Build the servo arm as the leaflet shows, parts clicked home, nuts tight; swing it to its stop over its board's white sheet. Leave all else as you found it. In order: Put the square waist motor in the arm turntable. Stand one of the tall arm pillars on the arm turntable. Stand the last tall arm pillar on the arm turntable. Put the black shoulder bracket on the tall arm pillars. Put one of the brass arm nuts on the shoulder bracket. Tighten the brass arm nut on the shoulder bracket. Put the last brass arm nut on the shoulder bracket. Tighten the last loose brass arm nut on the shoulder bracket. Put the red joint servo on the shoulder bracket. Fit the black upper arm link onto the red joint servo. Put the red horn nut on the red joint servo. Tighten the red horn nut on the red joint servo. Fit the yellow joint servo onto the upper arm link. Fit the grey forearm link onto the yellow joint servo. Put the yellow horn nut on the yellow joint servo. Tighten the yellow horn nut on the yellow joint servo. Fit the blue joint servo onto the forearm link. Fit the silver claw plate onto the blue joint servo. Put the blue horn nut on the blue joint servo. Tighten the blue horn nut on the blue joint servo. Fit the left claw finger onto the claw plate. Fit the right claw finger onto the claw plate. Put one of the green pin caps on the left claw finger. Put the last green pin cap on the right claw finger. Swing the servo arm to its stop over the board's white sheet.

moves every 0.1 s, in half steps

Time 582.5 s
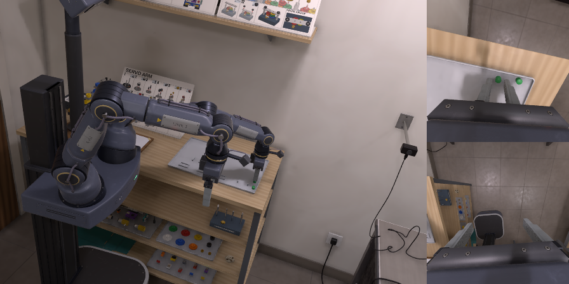C531 R522696496500600500476500403110e444626497 L585775631500600500478500402027e515687611

L497498500
hold
L496506499
L496520499
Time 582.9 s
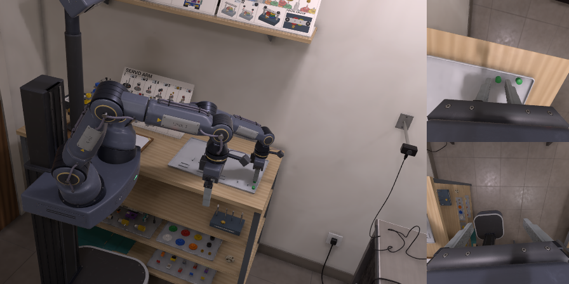C531 R522696496500600500476500403110e444626497 L585775631500600500478500402031e515688611

L494524501
L496518499
L497508500
L497502500
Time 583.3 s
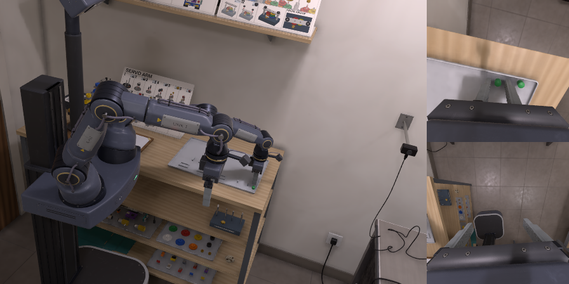C531 R522696496500600500476500403110e444626497 L585780631500600500478500402031e515690612

hold
L497498500500500500469
hold
hold
hold
